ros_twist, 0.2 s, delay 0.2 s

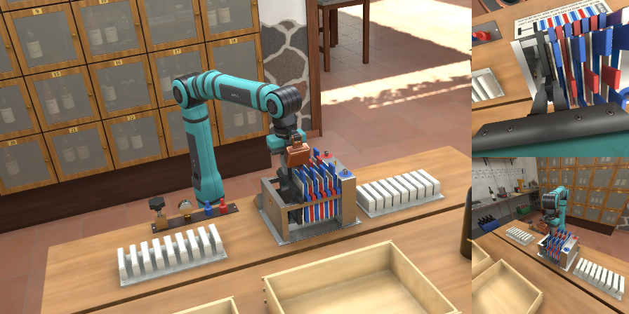R 500 272 1096, 0 0 -100, -20 98 0, 12. Base. Camera 1771 101 1829, -89 1 -46, 7 99 -12

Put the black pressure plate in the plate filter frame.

twist: {linear: {x: 0.001, y: -0.001, z: -0.003}, angular: {x: 0.00, y: 0.00, z: 0.00}}
gripper: {position: 0.000}
cmd_vel: {linear: {x: 0.000, y: 0.000}, angular: {z: 0.00}}
